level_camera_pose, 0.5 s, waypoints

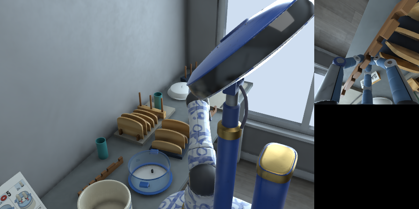R 198 1026 1411, 5 100 0, -84 4 55, 5, tips 0 -14 145, 5 7 142, -5 7 142. Base. Camera 1133, -3 54 84, 100 5 0
R549757603505600500416504555005t500500500i500500500m500500500 B500500500

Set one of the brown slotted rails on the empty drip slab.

R549757603505600500416504555028t500530480i473480472m528480472 B501456500
